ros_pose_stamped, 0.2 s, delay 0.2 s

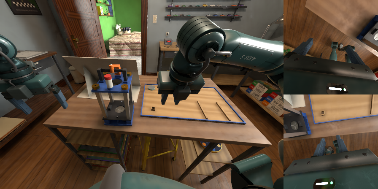R 344 -178 202, 29 -6 -95, -22 -98 0, 37. L 444 264 173, 0 0 -100, 0 -100 0, 110. Base. Head -13 38. Camera 113 -20 434, 77 -18 -61, -23 -97 0
right_pose: {position: {x: 0.3445, y: -0.1779, z: 0.2020}, orientation: {x: 0.982, y: -0.111, z: 0.151, w: 0.016}}
right_gripper: {position: 0.0367}
left_pose: {position: {x: 0.4440, y: 0.2639, z: 0.1727}, orientation: {x: 1.000, y: 0.000, z: 0.001, w: 0.000}}
left_gripper: {position: 0.1100}
base: {forward: 0.0000, left: 0.0000, turn_left: 0.000}
head: {pan: -0.232, tilt: 0.662}

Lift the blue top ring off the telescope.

left_pose: {position: {x: 0.4440, y: 0.2638, z: 0.1727}, orientation: {x: 1.000, y: 0.000, z: 0.000, w: 0.000}}
base: {forward: 0.0205, left: -0.0463, turn_left: 0.143}
